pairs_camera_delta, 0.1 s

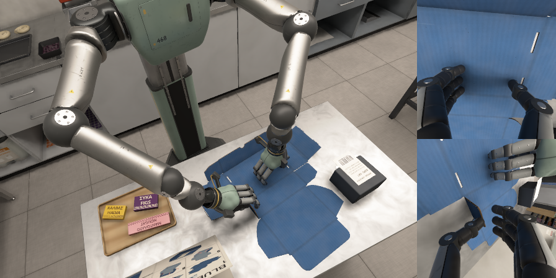R 131 210 808, 76 24 61, 59 -67 -46, 13, tips 0 -13 143, 23 18 147, 0 18 147, -23 18 147. L 241 123 939, 10 60 79, 85 -47 25, 83, tips 0 49 145, 23 -46 146, 0 -51 146, -23 -49 146. Base. Camera 867, -11 -59 -80

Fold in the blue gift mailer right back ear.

R: position x=+32 y=-8 z=+17 rotation rx=+0.4 ry=+0.2 rz=-0.3 grip=+1 thumb thumb_x=+0 thumb_y=-1 thumb_z=+1 index index_x=+0 index_y=+0 index_z=-1 middle middle_x=+0 middle_y=-1 middle_z=+0 ring ring_x=+0 ring_y=-1 ring_z=+0 | L: position x=+1 y=+7 z=+11 rotation rx=+0.2 ry=+0.2 rz=-0.6 grip=-2 thumb thumb_x=+0 thumb_y=-1 thumb_z=+1 index index_x=+0 index_y=-9 index_z=+1 middle middle_x=+0 middle_y=+1 middle_z=+0 ring ring_x=+0 ring_y=+3 ring_z=+0 | base forward=+0 left=+0 turn_left=+0.0
